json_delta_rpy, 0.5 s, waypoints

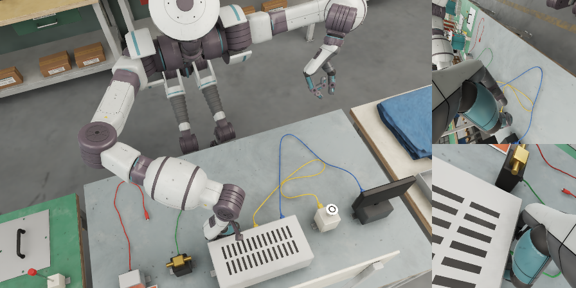R 839 -88 34, 8 41 -91, -19 -89 -42, 1, tips 23 43 132, 27 72 136, 9 56 79. L 531 393 263, 58 19 -79, 3 97 26, 6, tips 21 -39 153, 23 -77 155, 8 -54 93. Camera 1209 -164 1214, -53 11 -84, 31 95 -8

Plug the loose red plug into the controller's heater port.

{"right": {"position": {"x": 0.0, "y": 0.1, "z": 0.2}, "grip": 0.05, "thumb": {"thumb_x": 1.4, "thumb_y": -4.2, "thumb_z": 1.1}, "index": {"index_x": -0.9, "index_y": 5.9, "index_z": -0.1}, "middle": {"middle_x": 0.0, "middle_y": -1.4, "middle_z": 12.6}}, "left": {"position": {"x": 0.1, "y": 0.0, "z": -0.1}, "thumb": {"thumb_x": -0.1, "thumb_y": -0.5, "thumb_z": 0.1}, "index": {"index_x": -0.2, "index_y": -0.8, "index_z": -0.5}, "middle": {"middle_x": 0.0, "middle_y": 0.2, "middle_z": 0.1}}}
